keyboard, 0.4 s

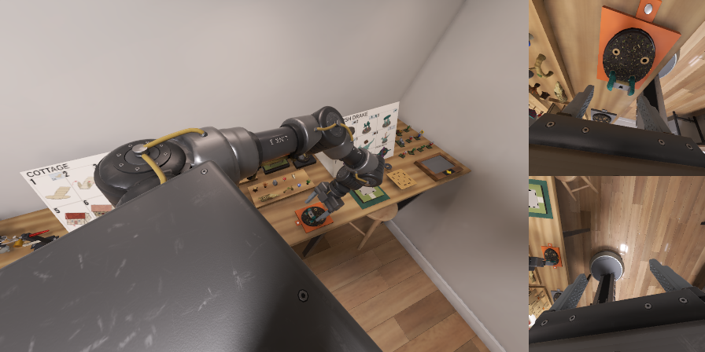R 535 310 5, 0 100 0, 64 0 -77, 110. L 207 678 338, -47 86 -17, 39 3 -92, 78. Base. Head 50 53. Camera 759, 0 80 61, 100 0 0

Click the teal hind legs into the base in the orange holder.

L> a41 r41 w35 i12 q22
